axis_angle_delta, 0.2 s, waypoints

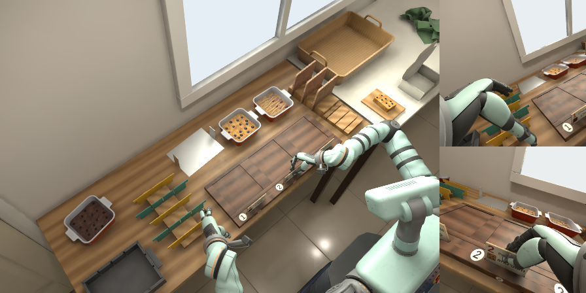R 550 2 66, 4 49 -87, 100 -8 0, 0, tips 14 32 104, 20 41 105, 3 42 104. L 531 392 233, 16 -45 -88, -98 0 -17, 81, tips 13 10 103, 18 -89 104, 3 -89 105. Base. Camera 256 610 1217, 41 -34 -85, -64 -77 0

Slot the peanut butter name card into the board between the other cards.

right position: 0.0 -0.2 -0.1; rotation: 1.00 -0.08 0.00 1.1; thumb: 0.3 1.7 -0.7; index: -0.3 -0.9 -0.4; middle: 0.1 -0.7 -0.4
left position: 0.0 0.0 0.0; rotation: 0.93 0.38 0.04 0.1
base: 0.0 0.0 0.0
